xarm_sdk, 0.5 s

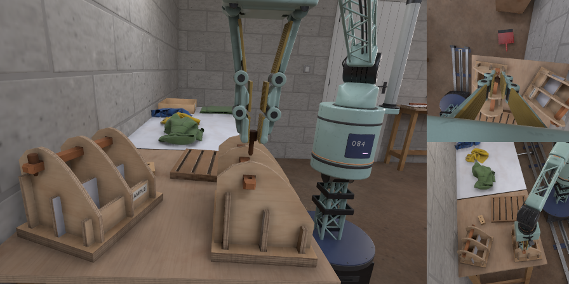R 854 -651 253, -1 0 -100, -6 -100 1, 14. Camera 1235 -729 338, -96 4 -28, 3 100 4
arm.set_servo_cartesian([854.1, -651.0, 252.9, 179.7, 0.3, -3.6])
arm.set_gripper_position(69)

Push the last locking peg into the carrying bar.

arm.set_servo_cartesian([856.1, -649.5, 241.7, 180.0, -0.1, -3.6])
arm.set_gripper_position(0)
